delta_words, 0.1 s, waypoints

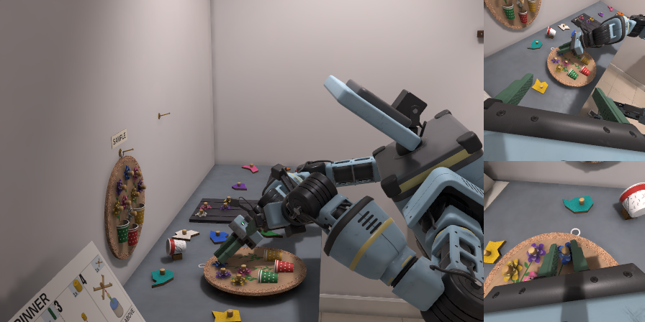R -67 660 1421, -72 63 -28, -36 0 93, 24. L 68 457 1134, -29 58 76, 93 -1 36, 110. Base. Camera 1506, 0 26 97, 100 1 0

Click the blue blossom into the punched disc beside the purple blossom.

R left 2 up 17 away 8 tipaway 0 L right 0 B500500500
